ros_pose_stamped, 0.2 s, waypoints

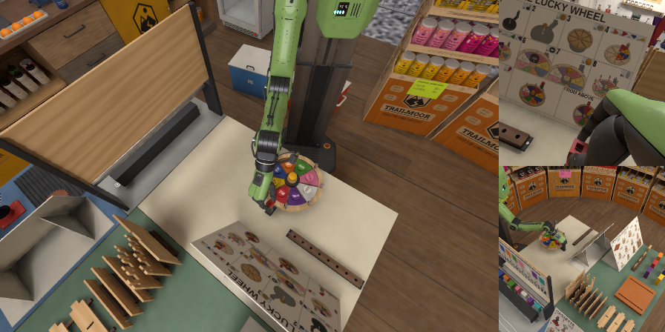R 662 -161 113, 14 30 -94, 89 -46 -1, 9, tips 16 30 124, 15 62 126, 7 45 63, -10 43 56. Base. Camera 900 -141 849, -44 -14 -89, -18 98 -6
pose: {position: {x: 0.6618, y: -0.1611, z: 0.1133}, orientation: {x: -0.842, y: -0.513, z: -0.141, w: 0.093}}
gripper: {position: 0.0090}
thumb: {thumb_x: 0.0160, thumb_y: 0.0297, thumb_z: 0.1243}
index: {index_x: 0.0152, index_y: 0.0622, index_z: 0.1257}
middle: {middle_x: 0.0067, middle_y: 0.0451, middle_z: 0.0625}
ring: {ring_x: -0.0100, ring_y: 0.0433, ring_z: 0.0562}
base: {forward: 0.0000, left: 0.0000, turn_left: 0.000}

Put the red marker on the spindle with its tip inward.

pose: {position: {x: 0.6627, y: -0.1614, z: 0.1029}, orientation: {x: -0.838, y: -0.522, z: -0.137, w: 0.086}}
gripper: {position: 0.0000}
thumb: {thumb_x: 0.0170, thumb_y: 0.0392, thumb_z: 0.1217}
index: {index_x: 0.0164, index_y: 0.0534, index_z: 0.1232}
middle: {middle_x: 0.0066, middle_y: 0.0443, middle_z: 0.0634}
ring: {ring_x: -0.0100, ring_y: 0.0428, ring_z: 0.0569}
base: {forward: -0.0001, left: 0.0000, turn_left: 0.000}
